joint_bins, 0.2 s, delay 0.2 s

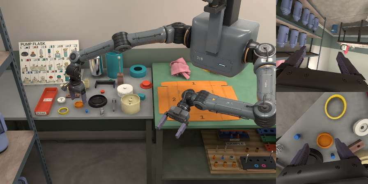R joints 94 33 138 39 56 39 -2, 507 -664 796, -1 0 -100, 15 -99 0, 78. L joints 70 28 -96 117 -12 -90 108, 537 20 924, 92 0 -39, 0 100 0, 94. Torso joints 334. Base. Camera 1435 575 1876, -64 -52 -57, -62 79 -3

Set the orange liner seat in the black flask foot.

127 129 129 127 127 129 128 212 128 128 128 128 128 128 128 255 128 128 128 128
